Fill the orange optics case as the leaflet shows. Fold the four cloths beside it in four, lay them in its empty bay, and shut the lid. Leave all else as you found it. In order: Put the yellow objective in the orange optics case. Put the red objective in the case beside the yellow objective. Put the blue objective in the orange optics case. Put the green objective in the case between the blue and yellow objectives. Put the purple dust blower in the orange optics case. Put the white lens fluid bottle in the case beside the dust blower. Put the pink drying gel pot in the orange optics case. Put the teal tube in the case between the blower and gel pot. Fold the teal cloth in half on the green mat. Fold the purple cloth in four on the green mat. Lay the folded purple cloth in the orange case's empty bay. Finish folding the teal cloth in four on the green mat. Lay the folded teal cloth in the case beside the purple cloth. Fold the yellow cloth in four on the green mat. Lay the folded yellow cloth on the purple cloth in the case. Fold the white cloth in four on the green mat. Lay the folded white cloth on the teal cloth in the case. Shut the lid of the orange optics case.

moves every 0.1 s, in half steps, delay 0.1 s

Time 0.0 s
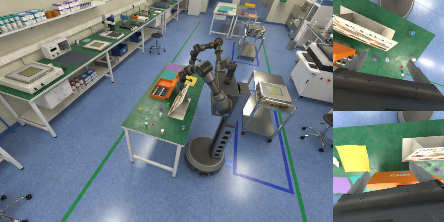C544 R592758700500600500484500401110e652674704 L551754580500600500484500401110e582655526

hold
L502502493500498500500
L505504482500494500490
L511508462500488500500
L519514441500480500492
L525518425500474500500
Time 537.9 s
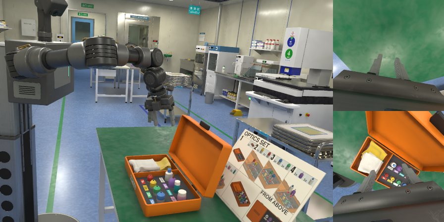C515 R507595529528595510586480453073e446521479 L488629653500600500466500406034e448529687

R546478497515528492505
R550482496517528492500
R552482498517528492505
R552484496517528492500
R550486496515528492505
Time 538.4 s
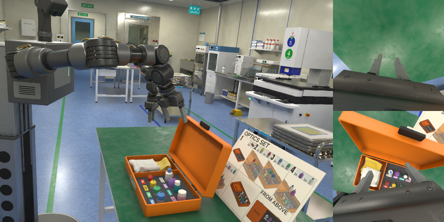C515 R520589528537592515569483430089e446522480 L488629653500600500466500406034e448529687

R552486496515528494500
R552484498517528492505
R552484496517528492500
R552484494517528492505
R550484496515526492500
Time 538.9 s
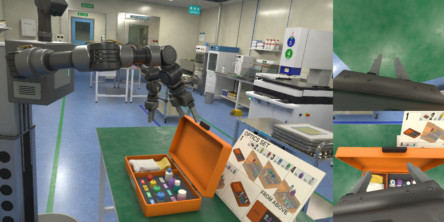C515 R534585527547586518548492413099e448525484 L488630653500600500466500406034e448529687

R544486497513524492500
R532490498509518495500
R520492498506510497500
R508496499
hold
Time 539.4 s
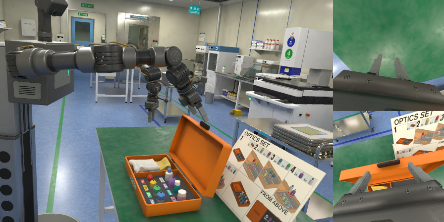C515 R544582526554582518531500405104e450526489 L488630653500600500466500406034e448529687

hold
R500500500500502500500
hold
R500502502
R502506502
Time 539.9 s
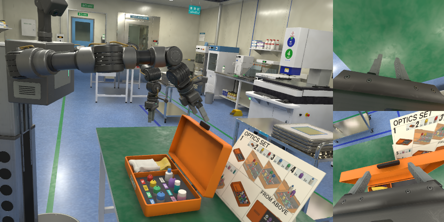C515 R544582526554582517530500405104e450526489 L488630653500600500466500406034e448529687

R508512501
R510516503500500500497
R513520505
R515522506
R515522504
